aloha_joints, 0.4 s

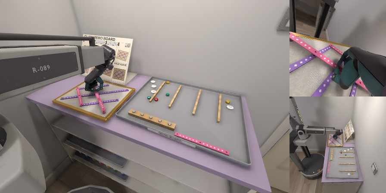R joints -18 77 149 25 -106 -130, 519 220 37, -5 -8 -100, -87 50 0, 0, tips 18 35 105, 19 59 104, 7 33 75, -8 30 68, -17 31 61. Torso joints 674. Base. Camera 124 -349 458, 69 42 -58, 51 -86 -1
[-0.318, 1.349, 0.149, 0.431, -1.846, -2.264, 0.00, 0.018, 0.035, 0.105, 0.019, 0.059, 0.104, 0.007, 0.033, 0.075, -0.008, 0.030, 0.068, -0.017, 0.031, 0.061, 0.674, 0.000, 0.000, 0.000]

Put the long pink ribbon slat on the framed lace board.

[-0.319, 1.341, 0.150, 0.431, -1.839, -2.265, 0.00, 0.018, 0.036, 0.103, 0.020, 0.056, 0.102, 0.007, 0.033, 0.076, -0.008, 0.030, 0.067, -0.017, 0.032, 0.061, 0.674, 0.000, 0.000, 0.000]
